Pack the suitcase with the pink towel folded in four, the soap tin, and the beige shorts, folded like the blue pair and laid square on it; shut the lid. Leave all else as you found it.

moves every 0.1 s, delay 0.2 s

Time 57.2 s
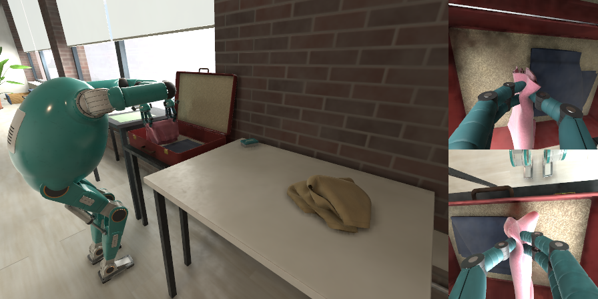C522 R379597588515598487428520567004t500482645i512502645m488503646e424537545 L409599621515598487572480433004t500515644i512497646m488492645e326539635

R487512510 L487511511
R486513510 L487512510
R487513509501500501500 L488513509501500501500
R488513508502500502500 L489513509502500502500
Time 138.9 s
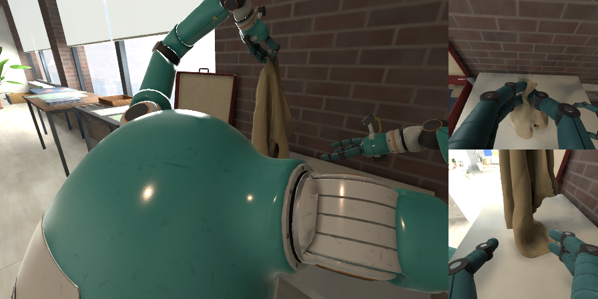C522 R584564404435545561569500573079t500451646i512548646m488548646e616555295 L538498447554562557572500431000t500513645i512499647m488497646e451496451

hold
hold
hold
hold
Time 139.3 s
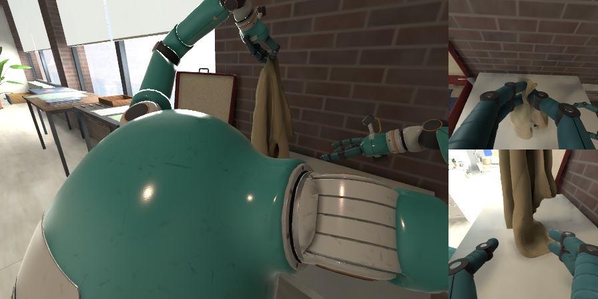C522 R584564404435545561569500573079t500451646i512548646m488548646e616555295 L538498447554562557572500431000t500513645i512499647m488497646e451496451

hold
hold
hold
L499499500500505500500
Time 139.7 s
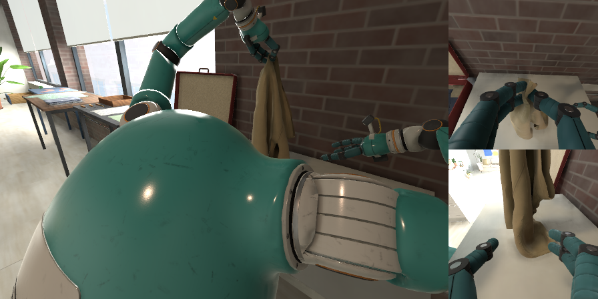C522 R584564404435545561569500573079t500451646i512548646m488548646e616555295 L538498447554562557572500431000t500513645i512499647m488497646e451496451

L499499501500510500500
L498499501500512500500
L498498501500513500500
L499498501500512500500e484506502
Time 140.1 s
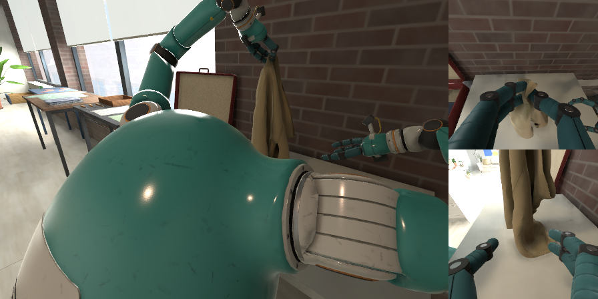C522 R584564404435545561569500573079t500451646i512548646m488548646e616555295 L538498447560562550564500423000t500513645i512499647m488497646e447498452

L500498501500512500500
L499499501500512500500
L499499501499512500500
L499499501499512500500
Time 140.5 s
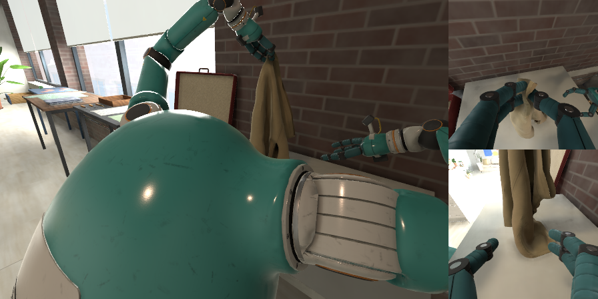C522 R584564404435545561569500573079t500451646i512548646m488548646e616555295 L538498447568562539549501413000t500513645i512499647m488497646e441501453

L499498501500512499500
L499498501500513499500
L499499502500513500500
L500499502500512500500
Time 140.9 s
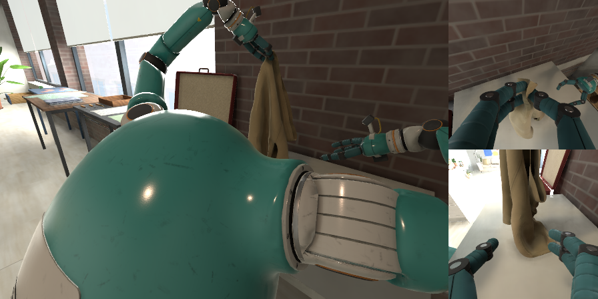C522 R584564404435545561569500573079t500451646i512548646m488548646e616555295 L537497447575562525532500405000t500513645i512499647m488497646e437505454

L500499501500512500500
L499498501500512500500
L499498501500512500500
L499499501500512500500
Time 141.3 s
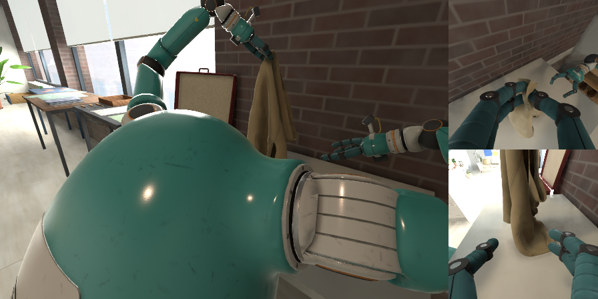C522 R584564404435545561569500573079t500451646i512548646m488548646e616555295 L537497448578562511514500401000t500513645i512499647m488497646e435507455

L500499501500512500500
L500499501500512500500
L500499501499512500500
L500499501499512501500
